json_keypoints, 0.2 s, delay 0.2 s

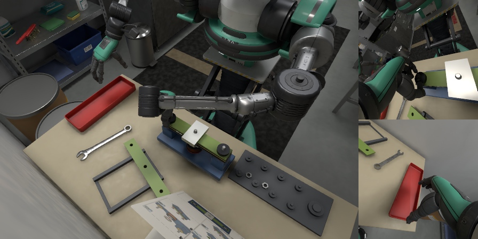R 404 -341 955, 0 1 -100, 98 -19 -1, 96, tips 15 -12 123, 21 106 124, 4 106 125, -13 107 122, -28 104 102. L 444 -27 954, -1 -1 -100, 89 45 -1, 16, tips 17 -25 106, 17 -69 108, 7 -44 74, -10 -40 66, -22 -40 59. Base. Camera 772 282 1542, -46 -38 -80, -60 80 -3
{"right": {"points": [404.5, -342.5, 1075.4, 347.2, -329.8, 955.7, 461.2, -351.7, 955.1], "thumb": [15.0, -12.0, 123.1], "index": [21.1, 105.6, 124.2], "middle": [4.0, 106.3, 125.3], "ring": [-12.5, 106.7, 121.6], "little": [-28.1, 104.4, 102.2]}, "left": {"points": [444.6, -25.8, 1074.4, 460.1, -18.3, 954.3, 427.6, -34.8, 954.6], "thumb": [17.2, -24.8, 105.9], "index": [17.0, -68.8, 107.7], "middle": [6.5, -43.7, 74.4], "ring": [-9.6, -40.0, 66.3], "little": [-21.5, -39.6, 59.0]}, "base": [0.0, 0.0, 0.000]}

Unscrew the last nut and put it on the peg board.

{"right": {"points": [404.2, -342.6, 1075.7, 346.9, -329.8, 956.0, 460.9, -351.7, 955.4], "thumb": [14.9, -12.0, 123.1]}, "left": {"points": [443.2, -27.2, 1074.7, 460.6, -23.0, 954.7, 425.2, -30.7, 954.7], "thumb": [17.8, -24.6, 106.4], "index": [16.7, -68.6, 107.7], "middle": [6.5, -43.8, 73.7], "ring": [-9.7, -40.2, 65.6], "little": [-21.4, -39.6, 58.8]}, "base": [0.1, 0.0, 0.000]}
